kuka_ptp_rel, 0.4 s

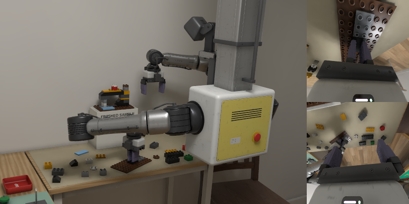R joints 109 8 -90 78 -72 96 -109, 528 37 311, 0 0 -100, 0 -100 0, 94. L joints 74 54 -93 127 73 -83 8, 390 214 30, 0 0 -100, -92 -38 0, 14. Torso joints 421. Base. Camera -1098 1057 734, 82 -52 -24, -52 -85 5

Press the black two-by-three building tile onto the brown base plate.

L: PTP_REL {A1 -0.64, A2 -0.12, A3 -0.24, A4 -0.33, A5 -0.74, A6 0.42, A7 -0.07}
L: GRIP(13.6)
